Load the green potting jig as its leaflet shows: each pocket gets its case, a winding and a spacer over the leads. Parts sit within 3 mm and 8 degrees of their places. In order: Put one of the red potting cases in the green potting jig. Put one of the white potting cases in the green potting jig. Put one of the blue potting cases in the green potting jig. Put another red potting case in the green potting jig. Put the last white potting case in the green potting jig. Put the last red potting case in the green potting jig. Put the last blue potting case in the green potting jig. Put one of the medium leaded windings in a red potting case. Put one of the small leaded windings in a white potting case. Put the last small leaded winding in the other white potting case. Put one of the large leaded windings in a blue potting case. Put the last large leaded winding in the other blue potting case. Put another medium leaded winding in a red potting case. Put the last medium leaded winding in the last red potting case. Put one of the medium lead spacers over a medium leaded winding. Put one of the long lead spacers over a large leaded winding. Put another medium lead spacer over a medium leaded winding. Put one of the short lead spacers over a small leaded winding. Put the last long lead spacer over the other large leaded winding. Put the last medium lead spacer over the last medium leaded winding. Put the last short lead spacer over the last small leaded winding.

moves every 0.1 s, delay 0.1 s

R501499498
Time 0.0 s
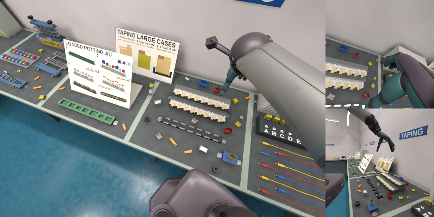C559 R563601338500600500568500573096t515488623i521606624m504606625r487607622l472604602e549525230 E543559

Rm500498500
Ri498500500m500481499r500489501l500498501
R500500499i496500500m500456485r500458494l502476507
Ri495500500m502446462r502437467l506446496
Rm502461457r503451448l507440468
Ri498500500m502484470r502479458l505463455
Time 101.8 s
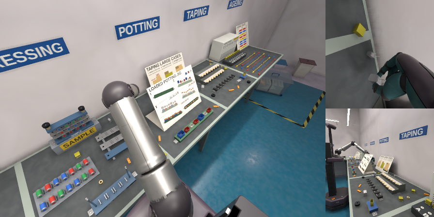C544 R452665443535582545412514545006t515532624i515562625m507543569r490541561l478540555e466568337 E455544

R537482439497508501500
R539493435497508501500e533454470
R540499435497508501500e544459475
R538501438497508501500e557465481
R534502445497507501500e565473487
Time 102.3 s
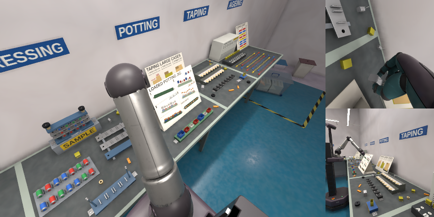C544 R468661416538584537417514555006t515532624i515562625m507543569r490541561l478540555e483547325 E455544

R529501453498506500500e563481491
R525501460498505500500e552487490
R524501461498504500500e541490487
R532501454498505501500e538489479
R542500447498507501500
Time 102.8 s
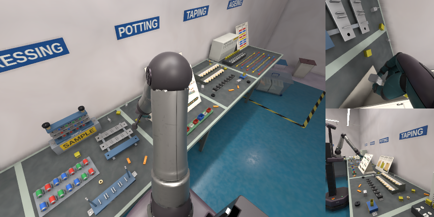C544 R480661396541586532422515561006t515532624i515562625m507543569r490541561l478540555e507540318 E455544

R554499449498509502500
R562500458497510502500
R570501476497510502500
R574501493497510502500
R576500511497510502500
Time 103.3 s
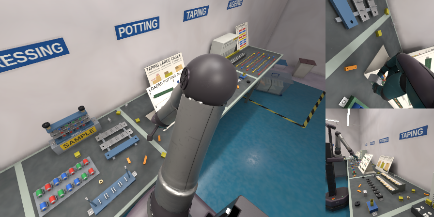C544 R508661380542588523431515571006t515532624i515562625m507543569r490541561l478540555e525537306 E455544

R574501522498509502500
R567508526498508502500
R558517524498507502500
R540523517499505501500
R522524509
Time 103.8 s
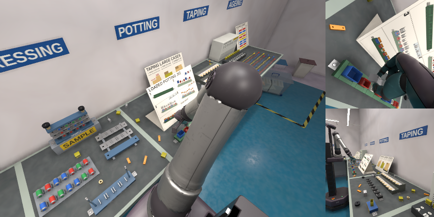C544 R536666390541590515439515578006t515532624i515562625m507543569r490541561l478540555e537543310 E455544

R508516503
Rt501503500r500500499
hold
hold
hold
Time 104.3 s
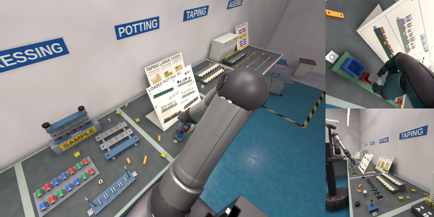C544 R538670391541590515440515579007t516531624i515562625m507543569r490541560l478540555e543547313 E455544

hold
hold
R499500499
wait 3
R500502499500498500500
R500503499499497500500
R500504499
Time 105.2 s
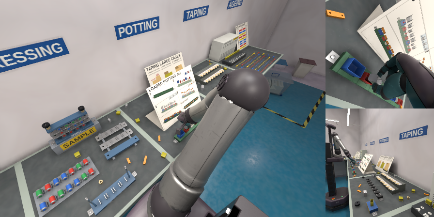C544 R538671391541590515438515577007t516531624i515562625m507543569r490541560l478540555e544547313 E455544

R500504500
R501504500
R502505501501500499500
R500506499504500495500
R497507497508500492500
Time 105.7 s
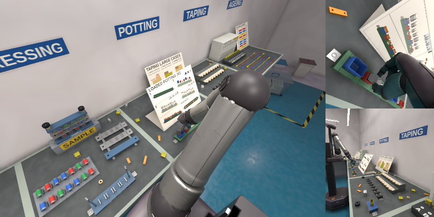C544 R538673391543589516438516577007t516531624i515562625m507543569r490541560l478540555e546549314 E455544

R496506496509500491500
R497505497507500493500
R498503498504500496500
hold
hold
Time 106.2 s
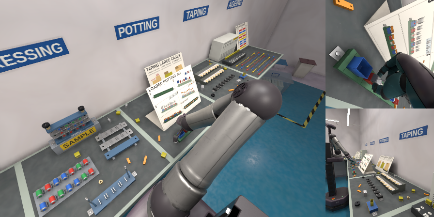C544 R537675390551583524440514578007t516531624i515562625m507543569r490541560l478540555e554555314 E455544

hold
Rt500503499
Rt500501500i500499500
Rt500499500i500501500
Rt500497500i500503500
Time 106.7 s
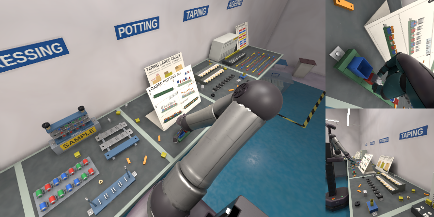C544 R537675390551583524440514578008t516531625i515563626m507543569r490541560l478540555e555555314 E455544

hold
Rt500498500
R500498500t500496500i500504500m500500502r500500502l500500502
R498488499t500496500m500499503r500499503l501499503
R494477496500498500500m500499503r500499503
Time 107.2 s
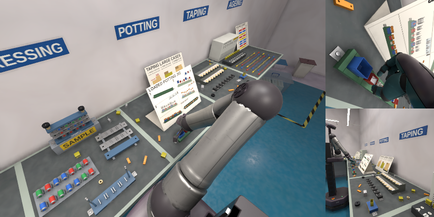C544 R537674390551583524440514578015t515526624i515568625m507543570r490540562l478540557e554554313 E455544

R480468486500492501500m500500502r500500502l501499502
R465468476500484502500m500500502r500500502l500500502
R447478473500475503500m500501502r500500502
R436490477499469504500t500502500i500499500e515504485
R429498490499468504500t500501500e514511507
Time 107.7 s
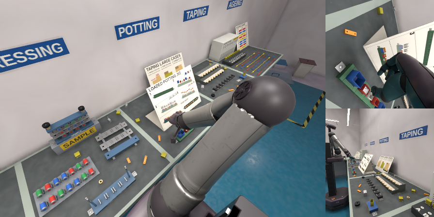C544 R520663383540584536420512559016t515525624i515569625m507543574r490540566l478539559e550546302 E455544

R426499503499471504500e502511525
R425500514499474504500e485507539
R425500519498476503500
R426500522498476503500e463503545
R427499523498475503500e456503543
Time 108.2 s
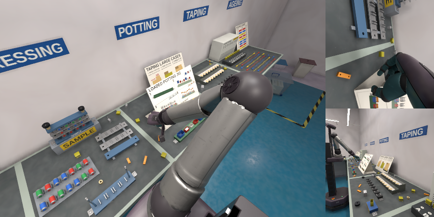C544 R486664388518587546403509521015t516526624i515568625m507543574r490540566l478539560e542549317 E455544

R427498524498474503500e451505541
R428498525498473503500e449509539
R428499524497473502500e446513537
R429499524497473502500e441516535
R428499524497473502500e440521533
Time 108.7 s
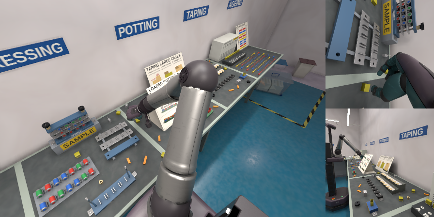C544 R452664400496589545402505480015t516526624i515568625m507543574r490540566l478539560e518553335 E455544

R428499525497474502500e438526532
R428499525497474502500e435533529
R429501525497474501500e433540527
R435509523498475501500e437550526
R444518519498478501500e442557523
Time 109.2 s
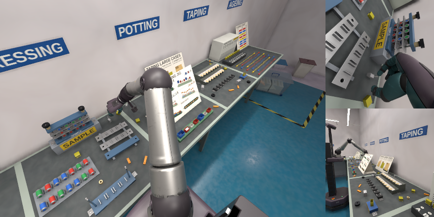C544 R420665411477591534419501442015t516526624i515568625m507543574r490540566l478539560e490569348 E455544

R463524512499485501500
R479523506
R493515502
hold
hold
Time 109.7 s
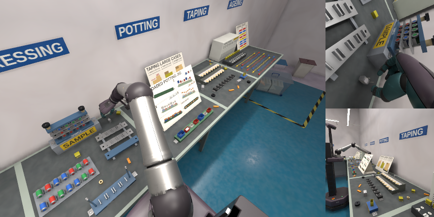C544 R409673414472591530427500432015t516526624i515568625m507543574r490540566l478539560e479582353 E455544

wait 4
R502499500
hold
hold
hold
R500499499
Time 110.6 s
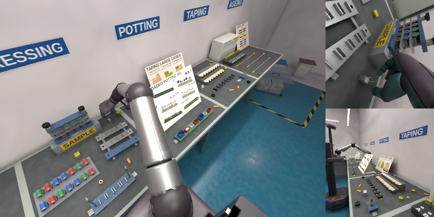C544 R410673415472591530427500432015t516526624i515568625m507543574r490540566l478539560e479582353 E455544

hold
R500500499
R500506498
R500513498
R500519498
R500521499t500505500i500495500
R501520498
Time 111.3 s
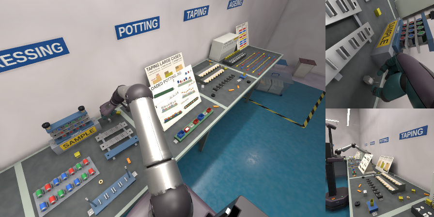C544 R409679414472591530427500432014t516527624i515567626m507543574r490540566l478539560e479586354 E455544

R501516498i500495500
R501509498t499504500i500495500
Rt499504500i500495500
R500500500t500504500i501495500
Rt500502500i500498500
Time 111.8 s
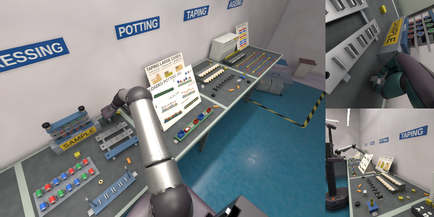C544 R409684414472591530427500432004t515533625i516560626m507543574r490540566l478539560e478588355 E455544

Rt501504499i501495499m500500499r500500499l501500499
Rm500500497r500500498l501500498
Rt501506498i501494498r500500497l501500497
R501497499m500500497r500500497
R501488499m500500497r500501498l500500498
R502475499t500505499r500501498l500501498
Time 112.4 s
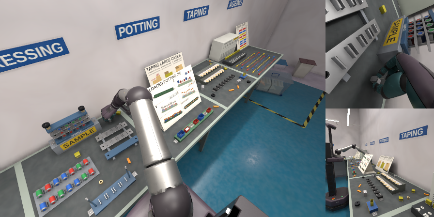C544 R409683414472591530427500432003t515534624i516559626m507544570r490540562l479539556e478588355 E455544

R505459497e507475492
R512449494500502500500e512464487
R528451489499512499500e521449479
R544462483497523498500e527440470
R559478477496531498500e533441466
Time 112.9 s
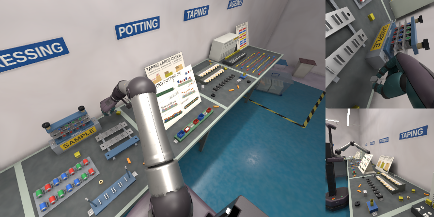C544 R418664411477592532419500442003t515533625i516559626m507544569r490541561l479540555e485569347 E455544

R566490475496534498500e534449465
R569498474496534498500e533457466
R569500474496534498500e530464466
R569500474496534499500e528468466
R569500474496534499500e527473466
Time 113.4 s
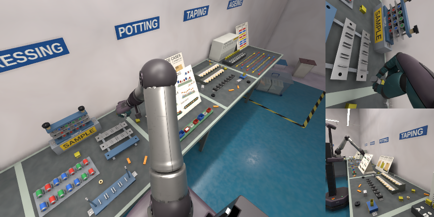C544 R449662400497594534400500492003t515533625i516559626m507544569r490541561l479540555e500549331 E455544

R569499474496534499500
R569500475496533500500
R569500476496533500500
R570500478496532501500
R572499482496533501500
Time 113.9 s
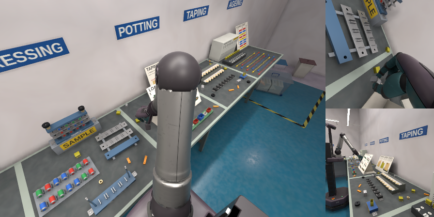C544 R480662389512596525410500543003t515533625i516559626m507544569r490541561l479540555e510540317 E455544

R573499487497532501500
R573500494498527501500e515495488
R574500501498519501500e517500497
R574500510499510500500e519505506
R572500517499504500500t501506499
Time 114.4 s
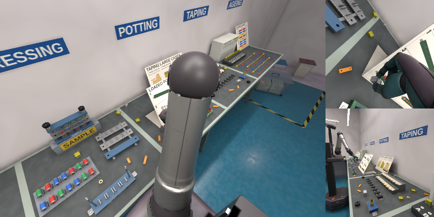C544 R514662387518597516431501573003t515533625i516559626m507544569r490541561l479540555e517538312 E455544

R570501522
R568503525
R561512524
R550521520
R532526512501500499500
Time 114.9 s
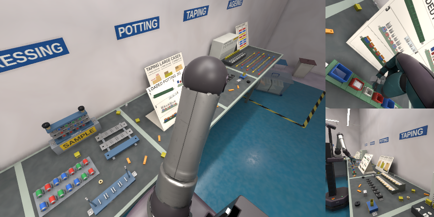C544 R543666397518597515432501573003t515533625i516559626m507544569r490541561l479540555e526546324 E455544

R516524506e520517515
R505516501
hold
hold
hold
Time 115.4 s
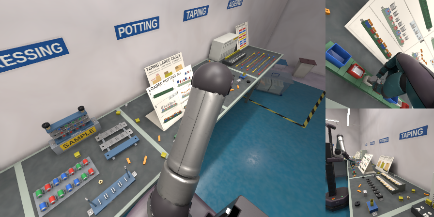C544 R547673399518597516432501573003t515533625i516559626m507544569r490541561l479540555e531551328 E455544

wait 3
R499500499
R498500499
hold
R499499499
hold
hold
R500501499499501500500
